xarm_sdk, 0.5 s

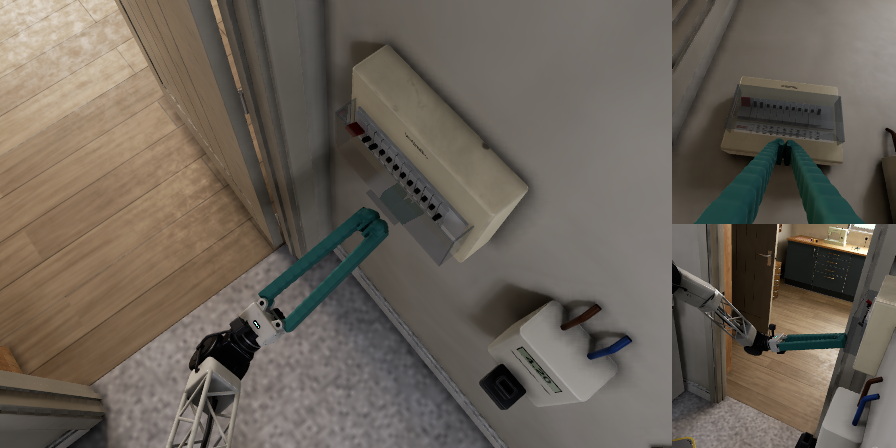R 917 -142 1197, 65 -65 40, -71 -71 0, 0. Camera 555 -128 2183, 34 5 -94, 12 -99 -1
arm.set_servo_cartesian([916.6, -142.1, 1197.4, -0.5, -66.5, 135.4])
arm.set_gripper_position(0)

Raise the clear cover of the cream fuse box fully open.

arm.set_servo_cartesian([940.8, -164.9, 1223.8, 0.1, -62.0, 135.1])
arm.set_gripper_position(1)
